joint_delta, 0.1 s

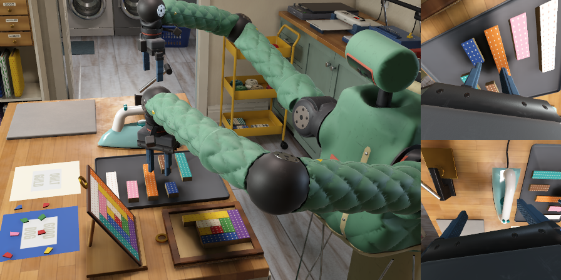R joints 8 107 17 113 -64 105 -152, 528 -568 1135, 0 0 -100, 0 100 0, 110. L joints 108 6 -94 96 107 -86 -50, 637 -245 961, 0 0 -100, 66 -75 0, 41. Torso joints 478. Camera 1068 863 1669, -42 -78 -46, -89 46 3

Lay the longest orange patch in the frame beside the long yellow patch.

R500499500501500500500500 L505463493463508511593500
